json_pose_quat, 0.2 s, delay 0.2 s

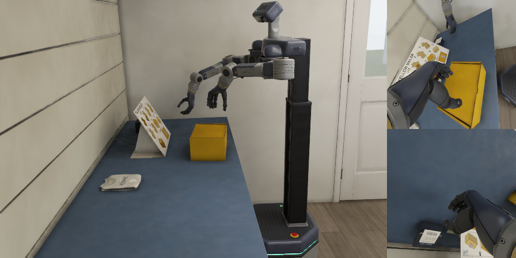R 588 -306 141, 84 -12 -53, -49 24 -84, 31, tips 15 25 124, 21 69 125, 4 71 125, -12 72 121, -28 73 109. L 354 198 263, 0 0 -100, -57 82 0, 70, tips 15 -4 124, 21 -90 125, 4 -90 125, -13 -90 122, -28 -91 109. Base. Camera 455 2149 728, 2 -96 -29, -100 -1 -4
{"right": {"position": [0.588, -0.306, 0.141], "rotation": [0.346, -0.516, 0.706, -0.340], "gripper": 0.031, "thumb": [0.015, 0.025, 0.124], "index": [0.021, 0.069, 0.125], "middle": [0.004, 0.071, 0.125], "ring": [-0.012, 0.072, 0.121], "little": [-0.028, 0.073, 0.109]}, "left": {"position": [0.354, 0.198, 0.263], "rotation": [0.002, 0.298, -0.955, 0.000], "gripper": 0.070, "thumb": [0.015, -0.004, 0.124], "index": [0.021, -0.090, 0.125], "middle": [0.004, -0.090, 0.125], "ring": [-0.013, -0.090, 0.122], "little": [-0.028, -0.091, 0.109]}, "base": [0.000, 0.000, 0.000]}

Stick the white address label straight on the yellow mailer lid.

{"right": {"position": [0.611, -0.305, 0.130], "rotation": [0.378, -0.576, 0.618, -0.379], "gripper": 0.025, "thumb": [0.015, 0.024, 0.124], "index": [0.021, 0.070, 0.126], "middle": [0.004, 0.069, 0.125], "ring": [-0.012, 0.069, 0.121]}, "left": {"gripper": 0.071, "index": [0.021, -0.090, 0.126], "middle": [0.004, -0.089, 0.125]}}
